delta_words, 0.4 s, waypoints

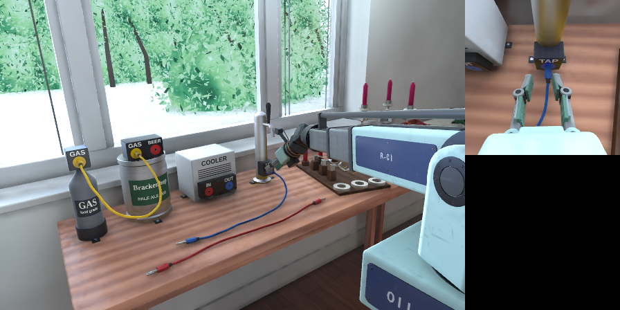R 138 404 1151, -42 67 61, 83 0 56, 36. Base. Camera 1269, -2 29 96, 100 5 0

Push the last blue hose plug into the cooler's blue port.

R left 83 up 26 near 149 ccw 29 B500500500
